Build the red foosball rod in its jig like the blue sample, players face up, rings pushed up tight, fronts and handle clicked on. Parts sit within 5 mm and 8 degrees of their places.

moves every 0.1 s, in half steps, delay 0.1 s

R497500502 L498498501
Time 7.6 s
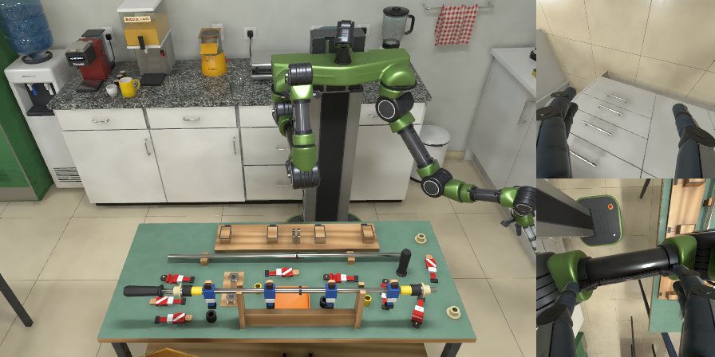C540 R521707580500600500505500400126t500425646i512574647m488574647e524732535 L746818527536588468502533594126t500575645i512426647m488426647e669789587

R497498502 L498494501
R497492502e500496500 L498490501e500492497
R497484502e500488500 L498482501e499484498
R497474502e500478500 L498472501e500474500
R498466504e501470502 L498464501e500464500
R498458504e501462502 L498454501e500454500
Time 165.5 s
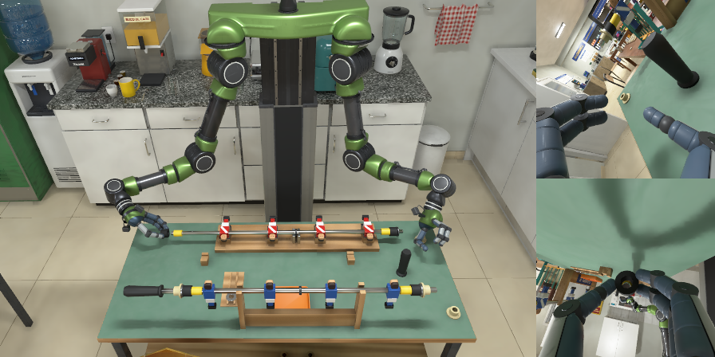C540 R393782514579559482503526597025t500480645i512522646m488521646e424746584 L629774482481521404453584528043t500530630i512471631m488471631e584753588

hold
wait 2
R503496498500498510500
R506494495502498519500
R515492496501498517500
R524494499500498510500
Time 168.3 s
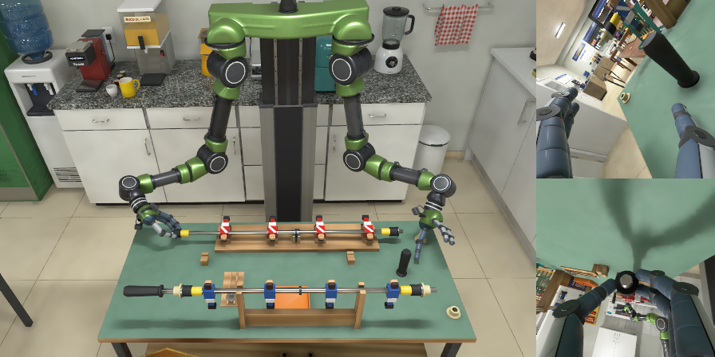C540 R405781514574566483499526597025t500479645i512522646m488521646e436751588 L629774482481521404453584528126t500572646i512429647m488429647e584753588

Rt500498500i500502500m500502500 Lt500490499i500511499m500510499
Rt500497500i500504500m500504500 Lt500489499i500511499m500510499
Rt500496500i500505500m500505500 Lt500489500i500511500m500511500
Rt500490500i500508500m500508500 Lt500488500i500512500m500512500
Ri500506500m500507500 Lt500488500i500513500m500512500
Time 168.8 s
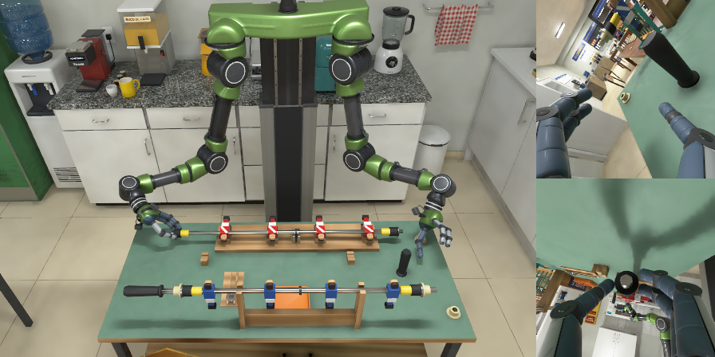C540 R405781514574566483499526597034t500475646i512527647m488526647e436751588 L629774482481521404453584528089t500554645i512448646m488447647e584753588

R501498502 Lt500488500i500512500m500512500
Lt500488500i500512500m500512500
Lt500488500i500510500m500512500
Lt500496500i500503500m500503500
Lt500498500i500502500m500502500
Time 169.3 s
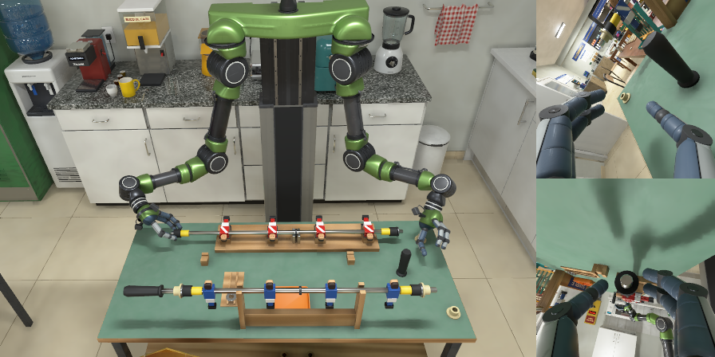C540 R405781514574566483499526597047t500467646i512531647m488531647e436751588 L629774482481521404453584528053t500536646i512466646m488465647e584753588

Lt500497500i500502500m500502500
Lt500493499i500505499m500506499
Lt500498500i500501500m500502500
R498496501 L500500503501498502500t500495499i500505499m500505499
R491486505 L499500508506488511500t500502500i500500501m500500501
R481474508 L498500517510474523500
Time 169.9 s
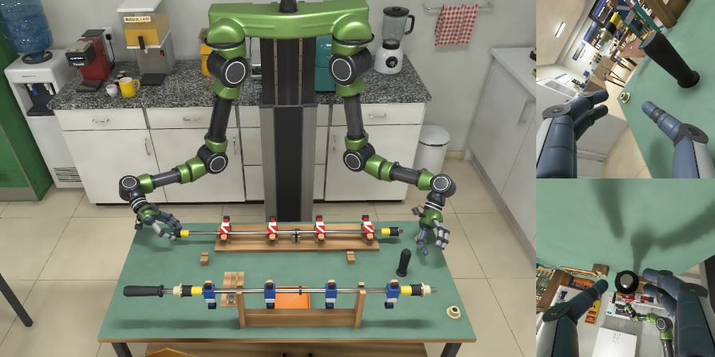C540 R405781514574566483499526597047t500467646i512532647m488532647e436751588 L629774482482521404452583528044t500530645i512470646m488469646e584753588

R476458509498498504500 L498498530514456537500
R478448505497492510500 L498496537520444548500i500499500m500499500
R495446484494478528500 L500492546525436557500
R513450459489462544500 L503490549527432560500
R535462432485450558500 L506492556529430559500
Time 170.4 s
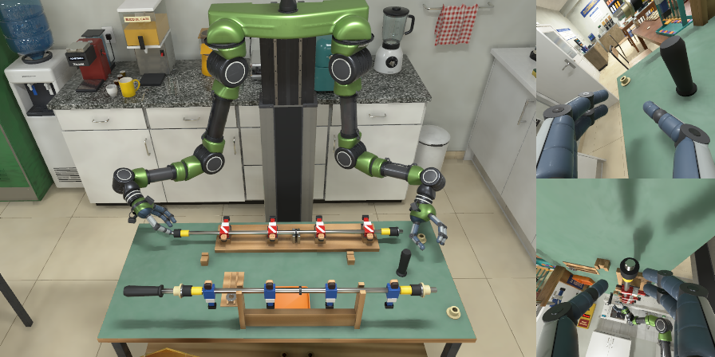C540 R401772513568572487490527596047t500467646i512532647m488532647e433750586 L630773488507532406422561515048t500533645i512468647m488468647e576754594

R548476412484446564500 L508496562530430558500
R554492404482444565500 L508502568530430558500
R556504403481444566500 L507508573533430558500
R555516411481444566500 L503518574535428557500
R549522420481446563500 L500524571533428555500
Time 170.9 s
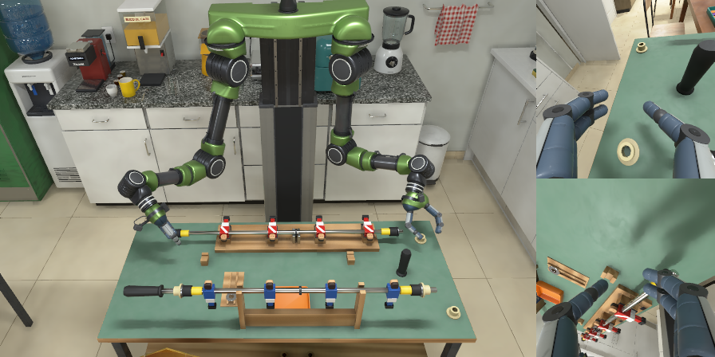C540 R410770495532595497443522579047t500467646i512532647m488532647e434747575 L632774502531560427405525480048t500533645i512468647m488468647e568755601

R539522436485454555500 L497534564535428554500
R530518454488464543500 L497538551534430550500
R517510474493476526500 L497538535530438545500
R509504488 L498532520524448534500
R503500498498496504500 L499520508515466522500
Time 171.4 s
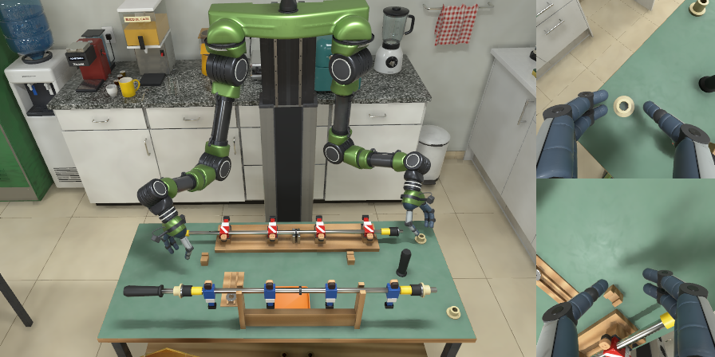C540 R416774484501600493419505558047t500467646i512532647m488532647e440747570 L631782513533586461421502439048t500533645i512468647m488468647e566755604

hold
L500504503
L500500503501498502500
hold
hold
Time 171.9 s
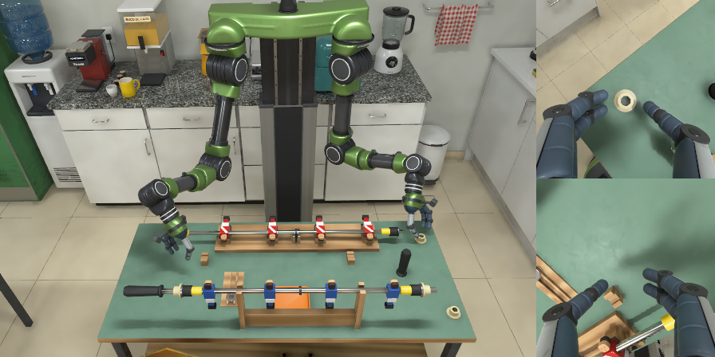C540 R417775483501600492418505557047t500467646i512532647m488532647e441747570 L631784514531590469428500430048t500533645i512468647m488468647e567755603

hold
L503516500
L503530498500502500500
L505540496
L503538498
L503526498
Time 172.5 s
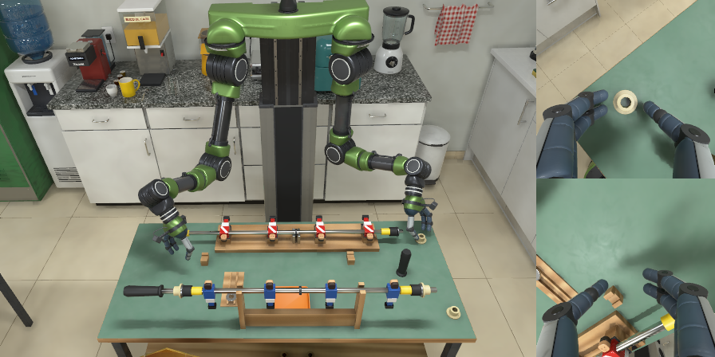C540 R417775483501600493418505557047t500467646i512532647m488532647e441747570 L631788514530590469428500431048t500533645i512468647m488468647e567755602

hold
hold
L500502503
L500500503
hold
Lt500496501i500505500m500506500
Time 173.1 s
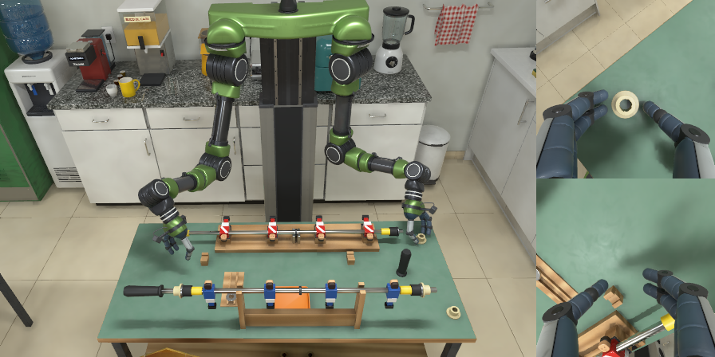C540 R417775483501600493418505557047t500467646i512532647m488532647e441747570 L632791513530590469428500431048t500533645i512468647m488468647e567755603

hold
Lt500495500i500505500
Lt500494500i500505500m500506500
Lt500494500i500505500m500506500
Lt500495500i500505500m500506500
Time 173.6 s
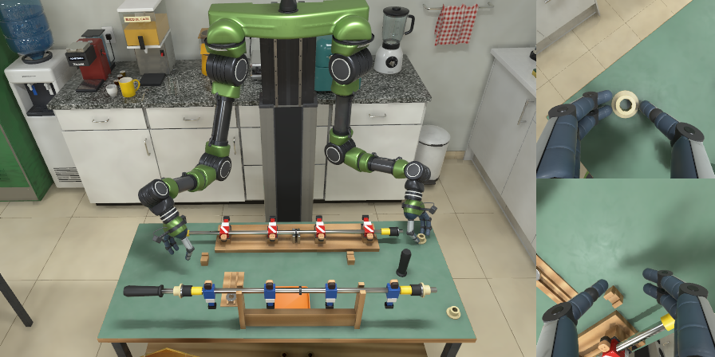C540 R417775483501600493418505557047t500467646i512532647m488532647e441747570 L632791513530590469428500431034t500526646i512474647m488475647e567755603

Lt500495500i500505500m500506500
Lt500494500i500505500m500506500
Lt500497500i500505500m500506500
Lt500500499i500505500m500507500
Lt500501499i500505500m500502499
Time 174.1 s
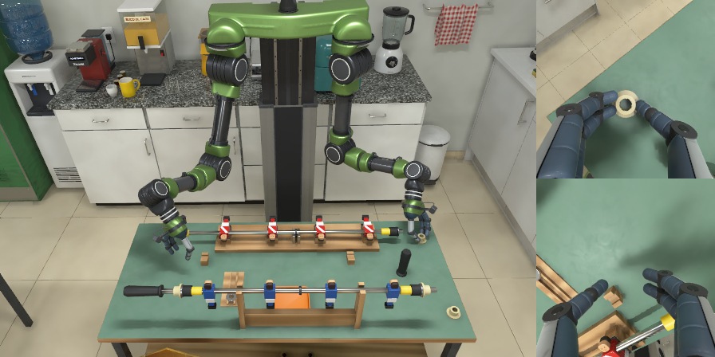C540 R417775483501600492418505557047t500467646i512532647m488532647e441747570 L632791513530590469428500431023t500521646i512482647m488481648e567755603

Li500505500
L500494500i500506500
L500480503t500495499i500502499m500506499
L500464503503496513500t500491498i500504498m500509498
L500456503510492535500t500488496i500507496m500510497
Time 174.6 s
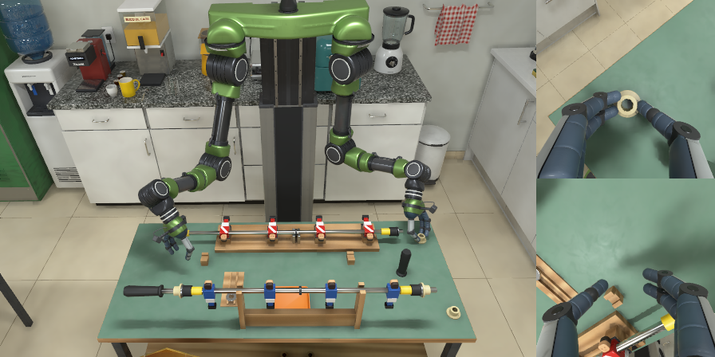C540 R417775483501600493418505557047t500467646i512532647m488532647e441747570 L632790513530590469428500431020t500522645i512485647m488484647e567755602

L502456499519486559500i500508496
L505464496524482575500t500491497i500508497
L505470493527480586500t500490497i500509497m500509497
L505478493528480590500t500492498i500508498m500508498
L504482492529480592500t500493498i500507498m500507498
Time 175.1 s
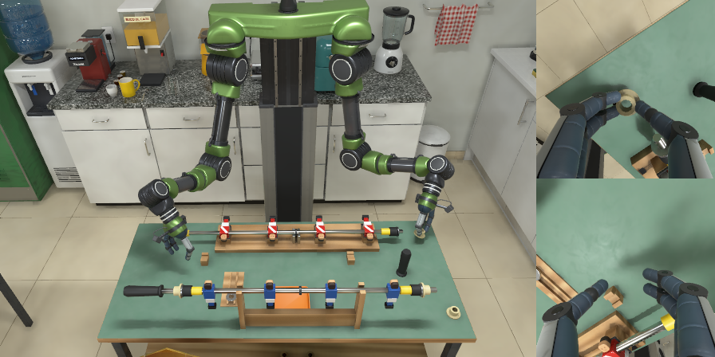C540 R417775483501600493418505557047t500467646i512532647m488532647e441747570 L631783513489598483441479422018t500520645i512485646m488486646e581754591

L501488492528480590500t500494498i500506498m500506498
L498494491528480590500
L495498491528480590500t500493498
L489502493528480590500
L482506494529480589500t500491497i500508497m500507497
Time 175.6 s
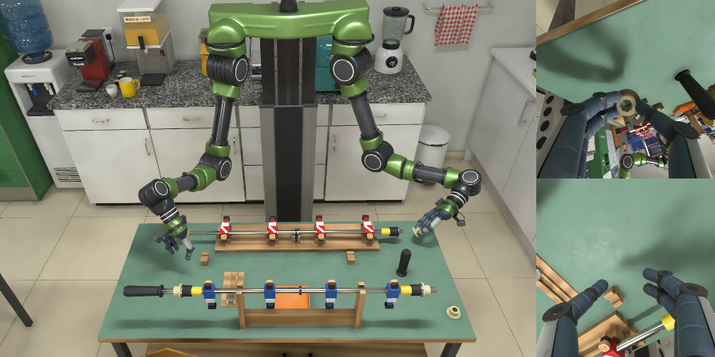C540 R417774483501600492418505557047t500467646i512532647m488532647e441747570 L629781511432573495472467410018t500521645i512485647m488486647e600747579

L475508497526482579500t500490497m500508497
L470508501520484561500t500493498i500506498m500506498
L471508502513490539500
L481504502505494519500
hold
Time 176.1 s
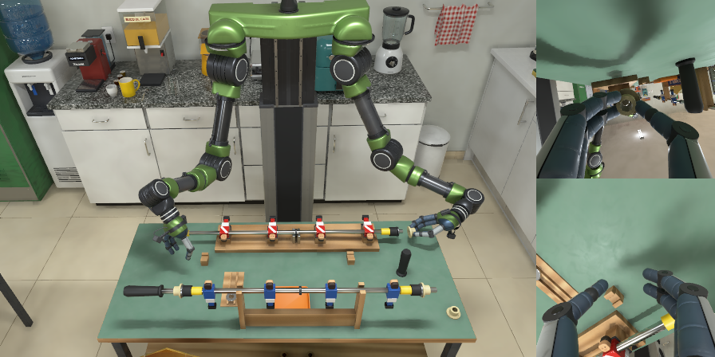C540 R417774483501600493418505557047t500467646i512532647m488532647e441747570 L624782510406535494497474403018t500521645i512485646m488486647e607743576

hold
hold
L498500501500500500500
hold
hold
hold
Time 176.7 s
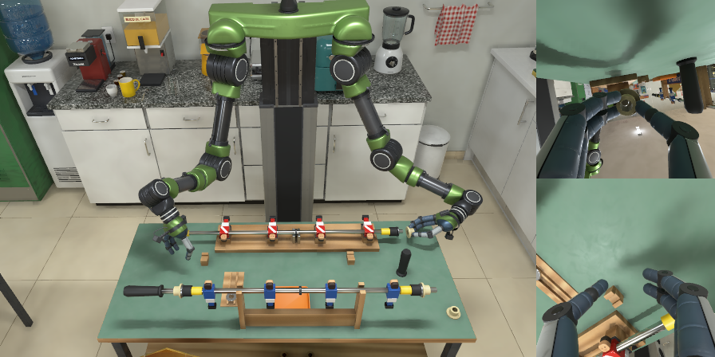C540 R417774483501600493418505557047t500467646i512532647m488532647e441747570 L623782510406533493498474403018t500521645i512485646m488486647e607743576

hold
hold
L497496502
hold
L497498502
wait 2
L498500501501508507500
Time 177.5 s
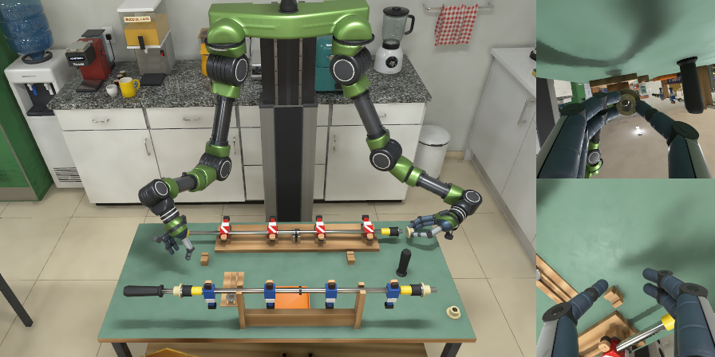C540 R417774483501600493418505557047t500467646i512532647m488532647e441747570 L623782510406533493498474403018t500521645i512485646m488486647e606743576

L496500501500516513500
L488500501501516514500
L482498504500512510500
L478498505
L475496504
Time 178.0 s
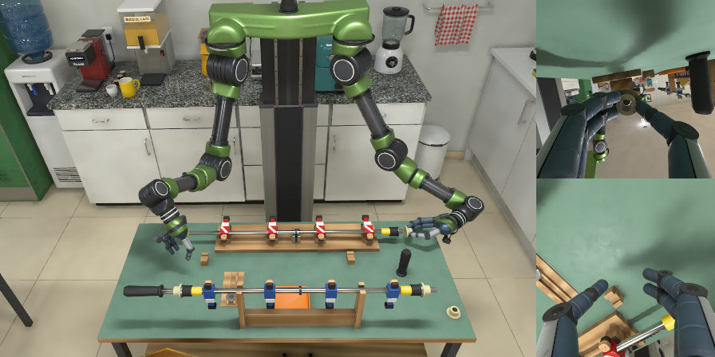C540 R417774483501600493418505557047t500467646i512532647m488532647e441747570 L621782510403526501492474404018t500521645i512485646m488486647e610740572

L467496503499502493500
L458496502499500486500
L448496502499500483500
L445496505499500483500
L451496506500500487500
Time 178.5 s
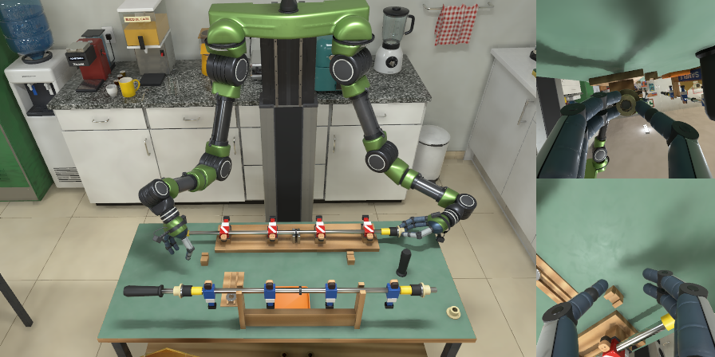C540 R417774483501600493418505557047t500467646i512532647m488532647e441747570 L613782510406533502489475404018t500521645i512485646m488486647e603745576

L464498503
L478498502
hold
hold
Lt500492497i500507497m500507497
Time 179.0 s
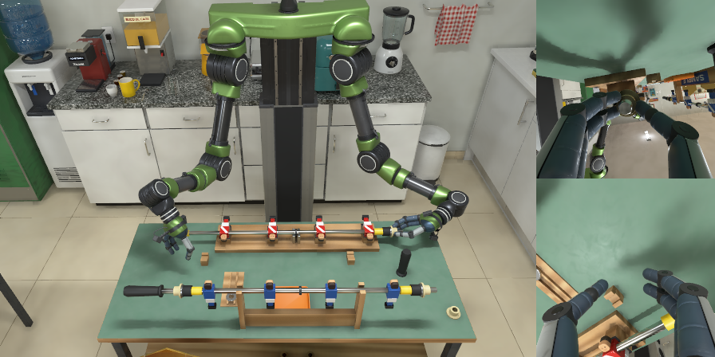C540 R417774483501600493418505557047t500467646i512532647m488532647e441747570 L608782510407537502488475404018t500521645i512485647m488486646e596748579

Lt500491497i500508497m500508497
Lt500490497i500509497m500509497
Rt500498501i500502501m500502501
Rt500488503i500512503m500512503
Rt500475503i500527503m500527503
Rt500467500i500532500m500532500
Rt500471497i500530497m500530497
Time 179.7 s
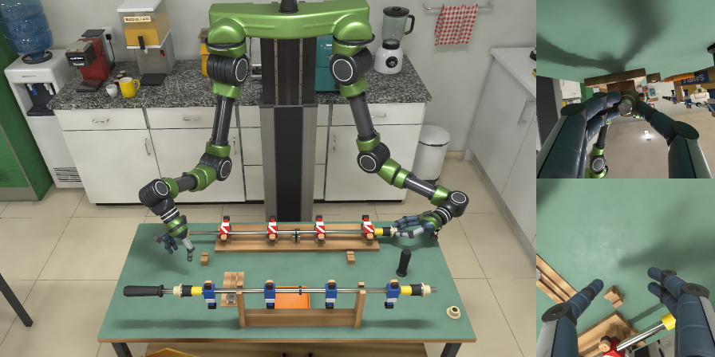C540 R417774483501600493418505557071t500455649i512544650m488544650e441747570 L608782510407537502488475404018t500520645i512485647m488486646e596748579

Rt500481496
hold
Rt500496499
hold
Rt500509500i500493499m500492499 Lt500495499i500505499m500504499
Rt500513501i500489500m500489500 Lt500499500i500501500m500501500
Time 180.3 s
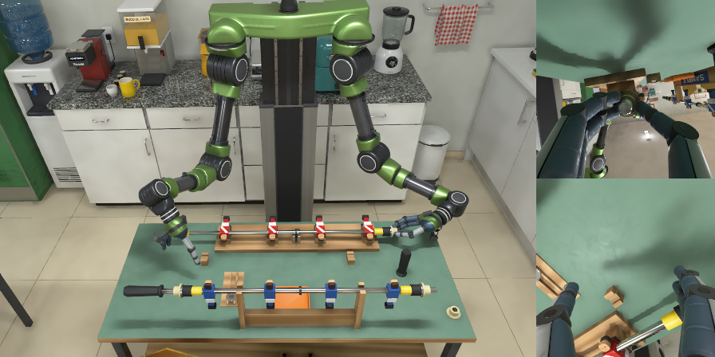C540 R417774483501600493418505557126t500425645i512573647m488573647e441747570 L608782510407537502488475404018t500520645i512485647m488486646e596748579

Rt500512500i500489500m500489500 Lt500502500i500499500m500498500
Rt500511500i500489500m500489500 Lt500503500i500497500m500497500
Rt500510499i500490499m500489499 Lt500504500i500496500m500496500
Rt500511500i500490500m500489500 Lt500508500i500488499m500488500
Rt500511500i500489500m500489500 Lt500511500i500486499m500481500
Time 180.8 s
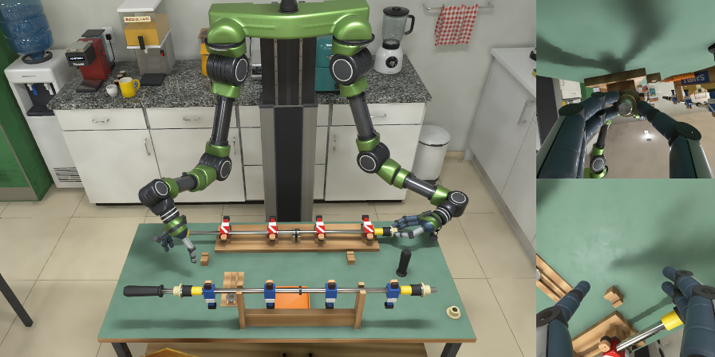C540 R417774483501600493418505557096t500443646i512556647m488556647e441747570 L608782510407537502488475404024t500524645i512482647m488484646e595748579

Rt500512496i500488497m500488495 Lt500508500m500484500
Rt500511492i500489494m500488492 Lt500503500m500493500
Rt500513485i500488487m500487485
Rt500508492i500494494m500495496
Rt500504500i500497499m500498500
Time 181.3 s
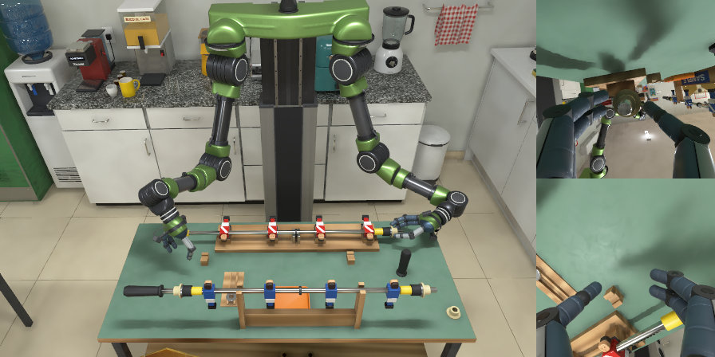C540 R417774483501600493418505557059t500462638i512538640m488536638e441747570 L607782510407537502488475404048t500533645i512469646m488467646e595749579

Rt500503496i500496494m500497496
Ri500497493m500497493
Ri500498493m500498494
Rt500500499i500501500m500501500
Rt500504498i500497499m500497499
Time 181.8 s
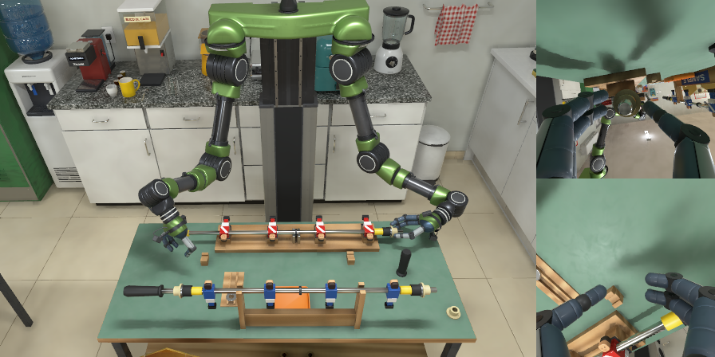C540 R417774483501600493418505557046t500469630i512532632m488531631e441747570 L608782510407537502488475404048t500533645i512468646m488467646e595749579

Rt500500499i500499500m500499500
R503500498497492505500i500499499 L505494503
R510504490492478516500m500501500 L519484505
R518506481487458528500 L532474505498502497500
R525508473480442539500 L544464504494504492500
R531508468476430544500 L549470484487510480500
R534510466477422546500 L554484452476518463500
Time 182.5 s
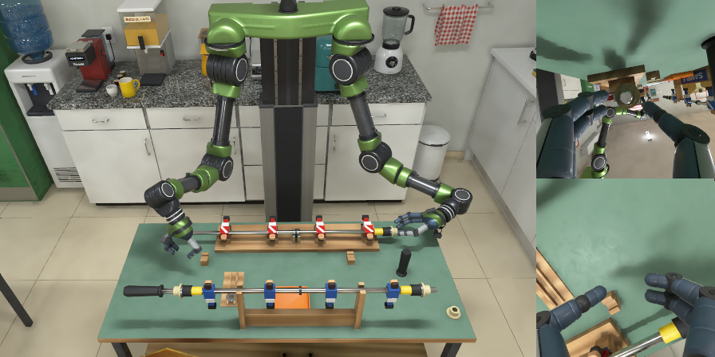C540 R419775480490598485408496540046t500468629i512531631m488531631e443748570 L612778511408539502487474404048t500533645i512468646m488467646e598747578

R537508466477418546500 L554496420469524451500
R540508463479416545500 L545502396467526442500
R543508464481416543500 L534498384466526438500
R544508465482414542500 L524490379467526432500
R545508467484414541500 L521482381469528428500
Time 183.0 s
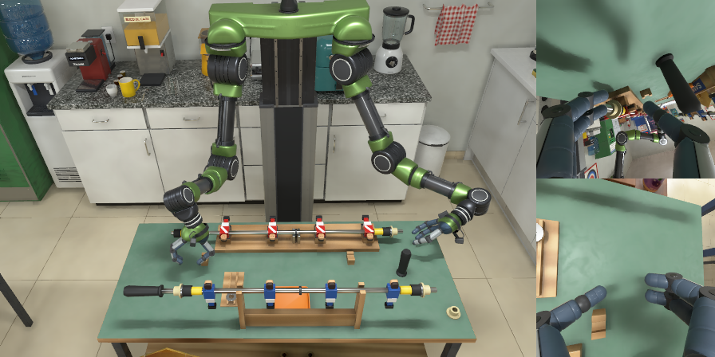C540 R426777472475587458406467488046t500468629i512531631m488531631e448749571 L623778495426567505462465414048t500533645i512468646m488467646e607739566

R548506467485414540500 L522478383471528424500
R550506466490412539500 L525478396474526431500
R552506466493412539500 L526482413478522443500
R552506466494412538500 L520488441486516460500
R552506469497410538500 L511492469491508476500
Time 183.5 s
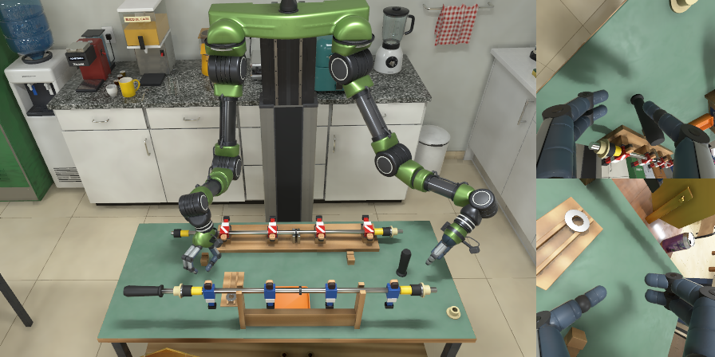C540 R436779464484576437443441443046t500468629i512531631m488531631e452749571 L629775472467594500432476431048t500533645i512468646m488468646e606732552

R551506470500410538500
R549506472503410539500 L502496499
R549506474505412539500
R546506474510412538500
R543506477514414540500
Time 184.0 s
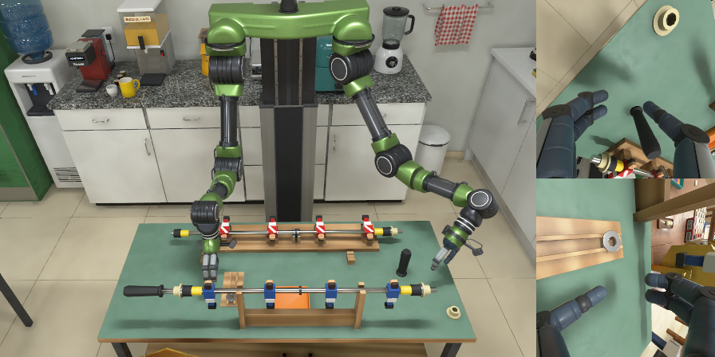C540 R448780457506574434505433426046t500468629i512531631m488531631e454747565 L631775467477597497427481434048t500533645i512468646m488468646e606731550

R540508479518414539500
R536508482521414540500
R533508484525416539500
R529508488529418541500
R525508490533418542500
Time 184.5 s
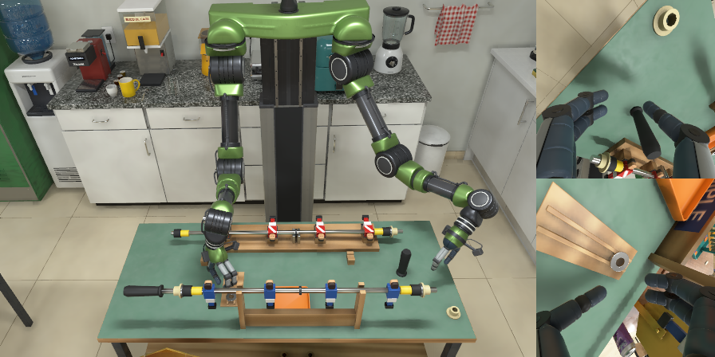C540 R456782453520586453565452441046t500468629i512531631m488531631e458742554 L631775467477597497427481434048t500533645i512468646m488468646e606731550

R519510492538420542500
R515512493541424542500
R512512496541432539500
R509512498536442533500
R504510499527458525500
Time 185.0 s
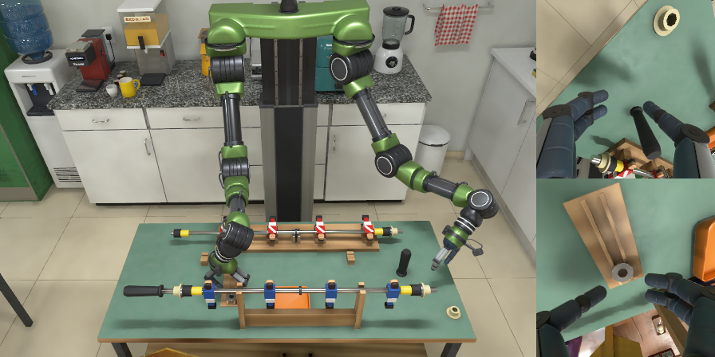C540 R461786451510599487597488481046t500468629i512531631m488531631e464732542 L631775467477597497427481434048t500533645i512468646m488468646e606731551

hold
hold
hold
hold
hold
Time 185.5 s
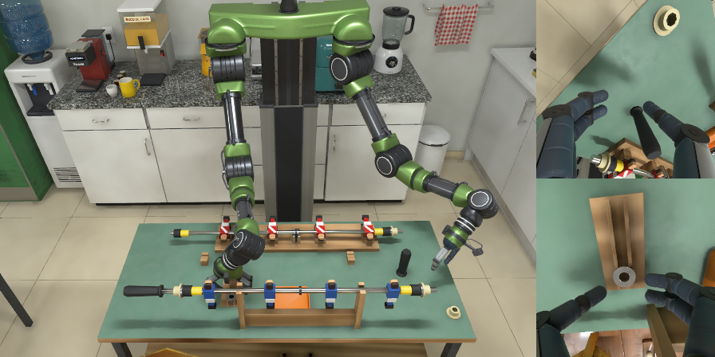C540 R461787451500600500600500498046t500468629i512531631m488531631e467728537 L631775467477597497427481434048t500533645i512468646m488468646e606731551

hold
hold
R497498502
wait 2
R497516502
R497532502
R495540504501500502500
R495538504
R498526504
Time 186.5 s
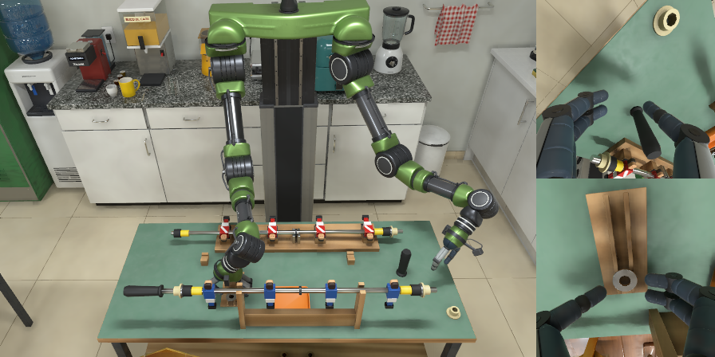C540 R461791451500600500600500498046t500468629i512531631m488531631e467728537 L631775467477597497427481434048t500533645i512468646m488468646e606731551

hold
hold
R498500504
hold
hold
Rt500504501i500495500m500495500
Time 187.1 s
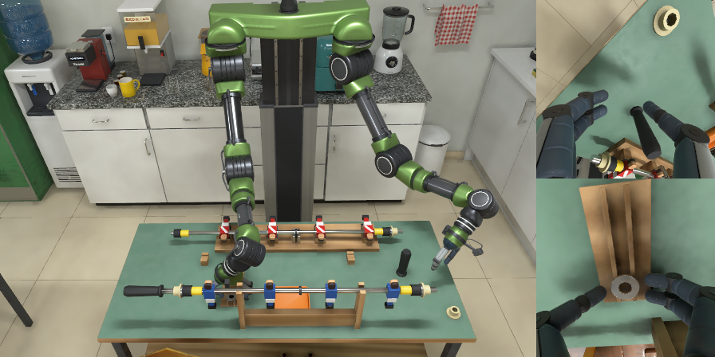C540 R461795451499600500600501498046t500468629i512531631m488531631e467727536 L631775467477597497427481434048t500533645i512468646m488468646e606731551

hold
Rt500505500i500495500m500495500
Rt500505500i500495500m500495500
Rt500505500i500495500m500495500
Rt500505500i500495500m500495500
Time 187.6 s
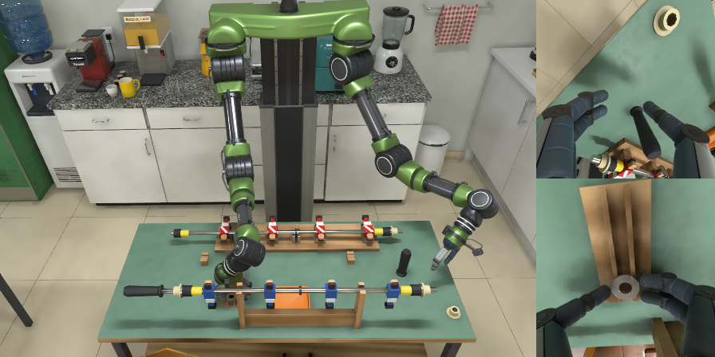C540 R461795452499600500600501498033t500474630i512525631m488525631e467727536 L631775467477597497427481434048t500533645i512468646m488468646e606731551

Rt500505500i500495500m500495500
Rt500505500i500495500m500495500
Rt500501499i500499499m500499499 L499498496498508491500
Rt500503498i500498498m500498498 L502500483495520478500
L505502471490536462500
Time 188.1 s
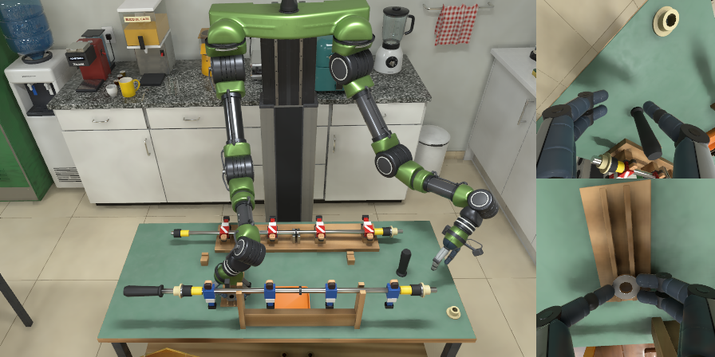C540 R461794452499600500600501498026t500478630i512521631m488521631e467727536 L631775467479598497426482436048t500533645i512468646m488468646e606731550

Rt500504499i500497499m500497499 L508504458486552447500
R497496502t500503499m500497499 L507504454485564438500
R497488502t500503499i500497499m500496499 L508504453485574436500
R489474509499498496500t500504498i500496499 L508504455486578440500
R478460520496496488500t500505498m500496499 L506504459488582443500
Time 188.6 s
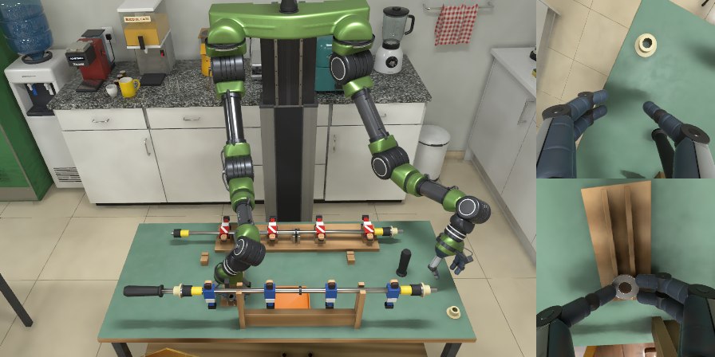C540 R461794452499600500600501498023t500480629i512520630m488520630e467727537 L634776458515598489405511472048t500533645i512468646m488468646e601729545

R454454539492494473500 L506506465489584447500
R424454565485490456500 L504508466490588449500
R401458581480486442500i500496498m500495498 L504508469493588452500
R387460592476482437500 L499508470494590454500
R382462593476482440500 L499508473497592457500
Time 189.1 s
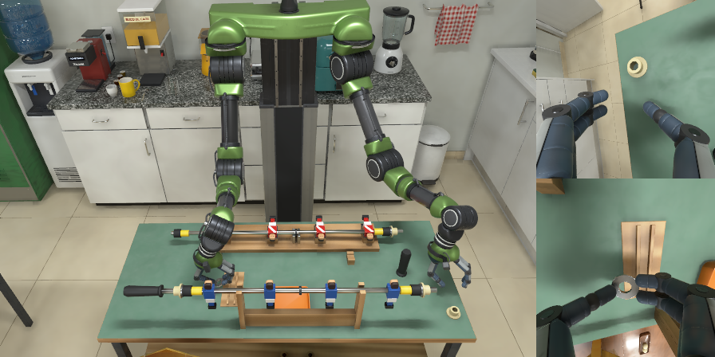C540 R448785462526596493597475505023t500480629i512520630m488520631e457739550 L637778449536587465415546527048t500533645i512468646m488468646e596730543

R381466591477482445500 L500510474498592458500
R382470593476482447500 L501512476501592459500
R382474593476482450500 L501510479501592459500
R383480594474480451500 L500508480503592459500
R385484596473478450500 L498506481505592458500
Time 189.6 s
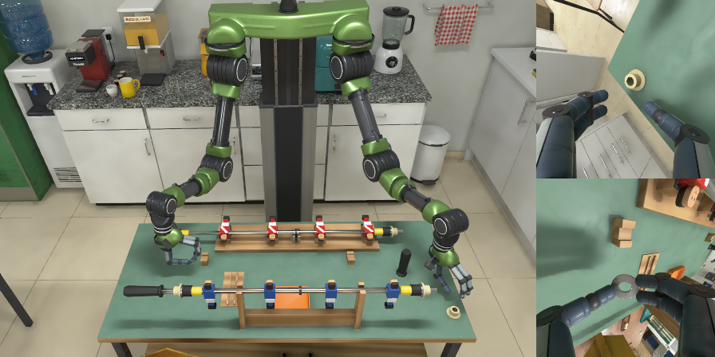C540 R425778480562577484578442524023t500480629i512520630m488520631e442747567 L637780443529576442466565568048t500533645i512468646m488468646e593731543

R387492602472476448500 L498504481509592457500
R391498604471472447500 L498504484512590457500
R399508608468466444500 L497502487515590455500
R411520611465460439500 L499500488517588454500
R437526601465462443500 L497500490522586450500
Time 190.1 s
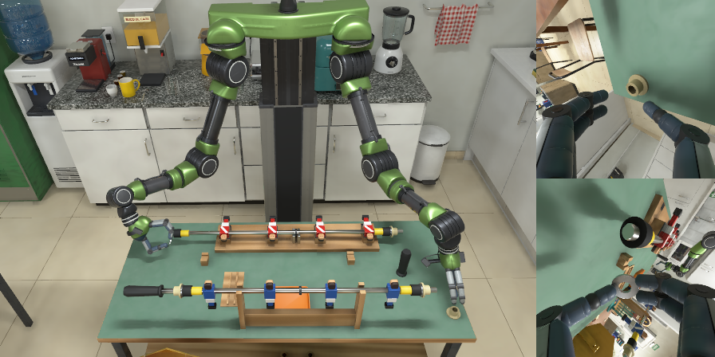C540 R403778501589544487544426550023t500480629i512520630m488520631e428745574 L636781439511575435534559573048t500533645i512468646m488468646e592732543

R469528580474472457500 L498500491526582449500
R494522553482482474500 L498502491529580447500
R504514530 L499504493534578446500
R506506513 L501508494533570448500
L501510494531558452500
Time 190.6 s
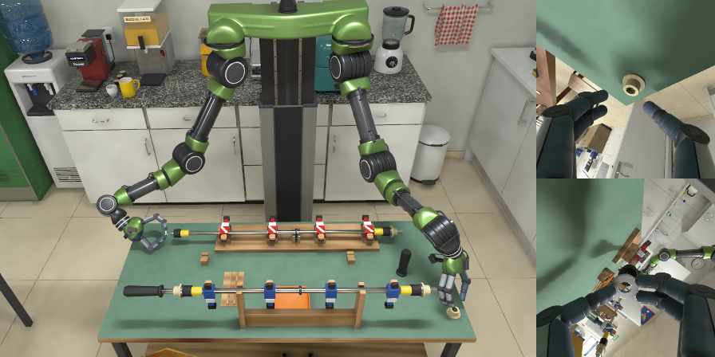C540 R397782514598519498516427566023t500480629i512520630m488520631e416740574 L636782437504585447586523544048t500533645i512468646m488468646e590730541

L499508496524542463500
L499504498
hold
hold
hold
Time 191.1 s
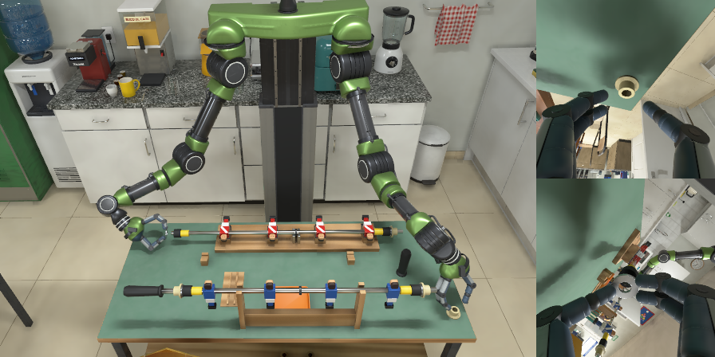C540 R397782514598519498516427567023t500480629i512520630m488520631e416740574 L635784436510590457597500524048t500533645i512468646m488468646e588729539

L501500502500500500500
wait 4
R502498503 L502498503
L504498505
hold
hold
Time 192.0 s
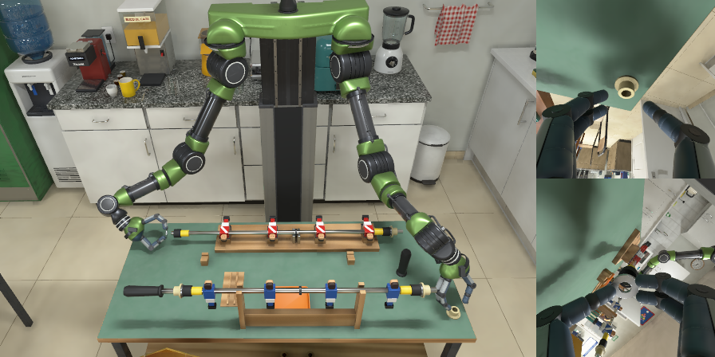C540 R398782514598519498516427567023t500480629i512520630m488520631e416740574 L636784436511590458597500524048t500533645i512468646m488468646e588729539

hold
R511498501498506501500
R521498501498512501500t500506496i500497499m500496498
R527498502497514500500
R527498502497512500500
